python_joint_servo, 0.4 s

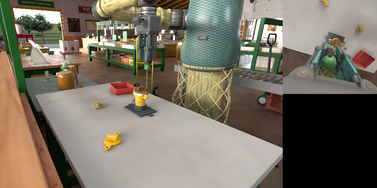R joints 94 40 91 104 -86 -92 87, 730 -113 249, 0 0 -100, -38 -92 0, 28. Torso joints 703. Camera 1374 209 331, -84 -45 -32, -48 88 2
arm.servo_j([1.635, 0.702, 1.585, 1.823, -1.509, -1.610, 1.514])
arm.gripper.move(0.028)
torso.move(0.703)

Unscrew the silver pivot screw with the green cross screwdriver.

arm.servo_j([1.623, 0.703, 1.595, 1.821, -1.512, -1.612, 0.651])
arm.gripper.move(0.015)
